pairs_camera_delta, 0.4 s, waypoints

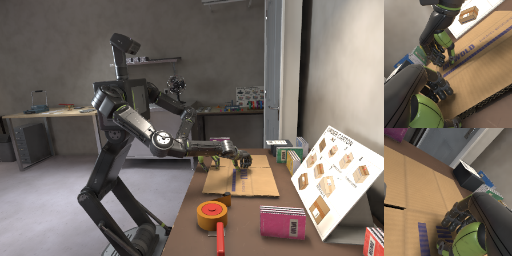R 254 206 1195, 26 86 45, 59 -51 63, 20, tips 15 29 124, 21 64 125, 4 64 125, -12 65 122, -27 67 109. L 108 216 1234, 42 90 14, -88 38 27, 37, tips 15 -20 124, 21 -72 125, 4 -72 125, -12 -73 122, -27 -75 109. Base. Camera 528, -7 -97 -23

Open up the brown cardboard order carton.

R: position x=-1 y=+8 z=+2 rotation rx=+0.0 ry=-0.1 rz=+0.1 grip=+6 thumb thumb_x=-1 thumb_y=-7 thumb_z=+3 index index_x=+0 index_y=+0 index_z=+0 middle middle_x=+0 middle_y=+0 middle_z=+0 little little_x=+0 little_y=+0 little_z=+0 | L: position x=+0 y=-7 z=-1 rotation rx=-2.1 ry=+2.8 rz=-10.7 grip=-2 thumb thumb_x=+1 thumb_y=-2 thumb_z=+0 index index_x=+0 index_y=-1 index_z=+0 middle middle_x=+0 middle_y=+0 middle_z=+0 little little_x=+0 little_y=+0 little_z=+0 | base forward=+0 left=+0 turn_left=+0.0
